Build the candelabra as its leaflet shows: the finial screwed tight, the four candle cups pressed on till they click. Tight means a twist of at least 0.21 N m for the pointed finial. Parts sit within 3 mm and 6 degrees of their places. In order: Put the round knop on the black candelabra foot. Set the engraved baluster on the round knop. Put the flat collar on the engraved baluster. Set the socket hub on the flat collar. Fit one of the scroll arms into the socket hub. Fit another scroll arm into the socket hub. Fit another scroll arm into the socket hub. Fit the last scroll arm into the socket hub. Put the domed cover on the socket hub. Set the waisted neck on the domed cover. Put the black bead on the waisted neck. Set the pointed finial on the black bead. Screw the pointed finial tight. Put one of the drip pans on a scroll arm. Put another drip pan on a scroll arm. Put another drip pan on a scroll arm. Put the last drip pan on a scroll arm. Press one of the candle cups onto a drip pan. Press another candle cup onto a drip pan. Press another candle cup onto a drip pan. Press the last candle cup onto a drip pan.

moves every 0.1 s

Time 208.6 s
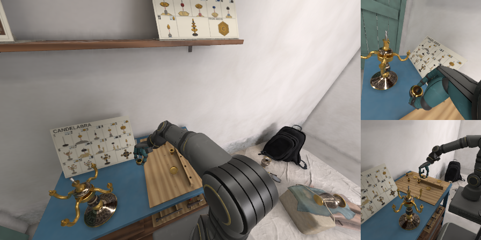C536 R450618332477591465417500555017t513516604i513555605m506537553e522552272

R439468472500504501500
R439470470500504501500
R440472468500504501500
R440473466500504501500
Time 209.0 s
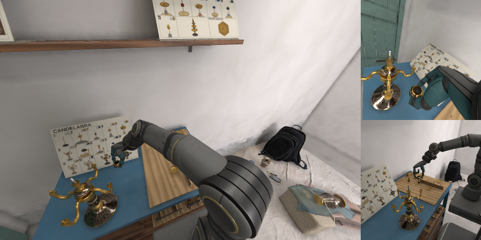C536 R431609322476591466419500559017t513516604i513555605m506537553e521552271

R440473465500504501500
R441473465500504501500
R442473466500504501500
R447479469500504501500
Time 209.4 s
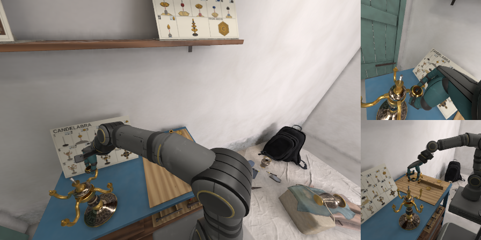C536 R413601312475591467421500562017t513516604i513555605m506537553e518553276

R454488473
R466496481
R480499489t503515497m500500499
R491500495500501501500
